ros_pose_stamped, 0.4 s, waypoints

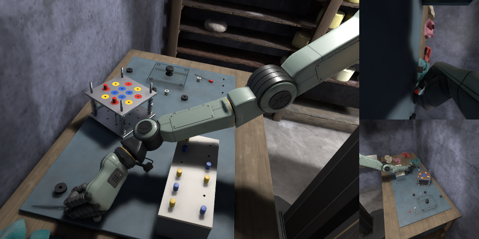R 799 397 906, 81 26 -53, -24 96 11, 1, tips 17 41 149, 22 68 151, 8 52 89, -14 48 79. Base. Camera 547 664 1493, 5 -75 -66, -98 -17 12
pose: {position: {x: 0.7991, y: 0.3966, z: 0.9058}, orientation: {x: -0.078, y: 0.871, z: 0.107, w: 0.474}}
gripper: {position: 0.0005}
thumb: {thumb_x: 0.0171, thumb_y: 0.0406, thumb_z: 0.1491}
index: {index_x: 0.0218, index_y: 0.0680, index_z: 0.1508}
middle: {middle_x: 0.0078, middle_y: 0.0523, middle_z: 0.0891}
ring: {ring_x: -0.0138, ring_y: 0.0483, ring_z: 0.0793}
base: {forward: 0.0000, left: 0.0000, turn_left: 0.000}

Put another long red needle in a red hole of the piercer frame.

pose: {position: {x: 0.7991, y: 0.3966, z: 0.9158}, orientation: {x: -0.078, y: 0.871, z: 0.108, w: 0.472}}
gripper: {position: 0.0000}
thumb: {thumb_x: 0.0200, thumb_y: 0.0518, thumb_z: 0.1460}
index: {index_x: 0.0227, index_y: 0.0583, index_z: 0.1473}
middle: {middle_x: 0.0078, middle_y: 0.0524, middle_z: 0.0821}
ring: {ring_x: -0.0138, ring_y: 0.0483, ring_z: 0.0737}
